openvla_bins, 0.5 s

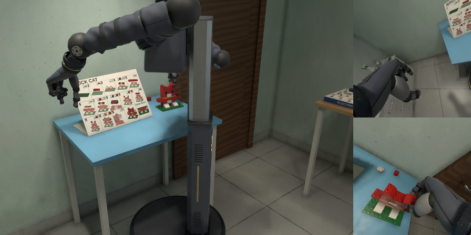R -28 -221 1996, -6 93 35, -50 -33 80, 15, tips 15 25 124, 16 66 125, 6 45 62, -10 43 56, -22 42 51. L -358 -52 1029, 1 92 39, 88 18 -45, 31, tips 15 -15 124, 15 -78 125, 6 -43 74, -10 -40 66, -21 -40 59. Base. Camera 722, -1 -92 -39

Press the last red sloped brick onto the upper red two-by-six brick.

128 138 132 128 128 128 1 130 128 128 128 128 128 128 128 128 128 128 128 128 128 128 128 128 128 128 128 128 82 128 128 128 128 128 128 128 128 128 128 128 128 128 128 128 128 128 128
